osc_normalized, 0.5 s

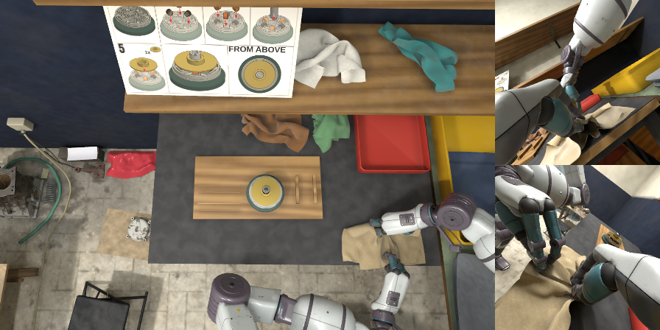R 638 -45 34, -1 0 -100, -23 97 1, 0, tips 23 52 152, 31 69 155, 6 66 152. L 539 -67 51, 71 -4 -71, -70 5 -71, 0, tips 21 -49 154, 32 -63 155, 6 -61 155. Base. Camera 458 383 1209, 25 5 -97, 19 -98 0

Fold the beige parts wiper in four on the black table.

[-0.071, -0.014, -0.050, 0.000, 0.000, 0.000, 1.00, 0.000, 0.000, 0.000, 0.000, 0.000, 0.000, 0.000, 0.000, 0.000, -0.075, -0.011, -0.079, 0.000, 0.000, 0.000, 0.99, 0.000, 0.000, 0.000, 0.000, 0.000, 0.000, 0.000, 0.000, 0.000, 0.000, 0.000, 0.000]
